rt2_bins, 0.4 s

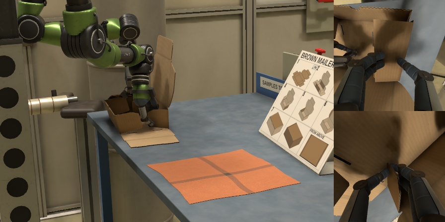R 365 9 25, 32 15 -94, 64 70 33, 0, tips 0 -7 144, 12 8 146, -12 6 146. L 349 185 110, -2 -16 -99, 12 98 -16, 26, tips 0 26 147, 12 -17 147, -12 -17 147. Base. Camera -243 -1759 536, 34 91 -25, 93 -36 -4

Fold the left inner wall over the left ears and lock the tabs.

0 128 128 128 128 128 128 255 128 128 128 128 129 128 128 128 128 128 130 128 140 127 128 184 128 128 128 128 122 128 128 122 128 128 128 128
